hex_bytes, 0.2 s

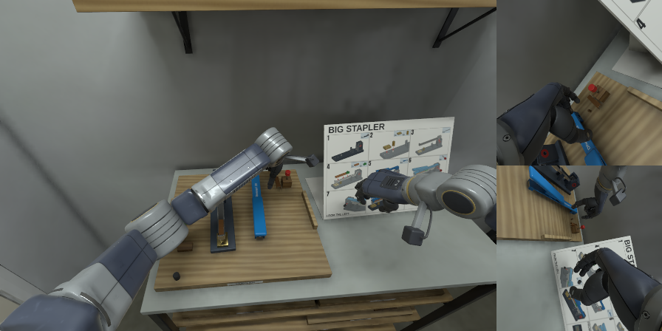R 326 458 371, 30 91 29, -70 0 72, 29, tips 15 25 124, 24 69 126, 6 68 125, -10 41 66, -21 39 60. L 78 515 528, -9 100 3, -23 0 -97, 41, tips 15 -8 125, 15 -85 125, 6 -44 74, -10 -40 66, -22 -39 59. Base. Camera 610, 0 66 75, 100 0 0

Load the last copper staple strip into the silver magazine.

800800800800800800B3780080080080080080080080080080080080080080080088E6E98217D387A659925800800800800800800800800800800800800800800800800800800
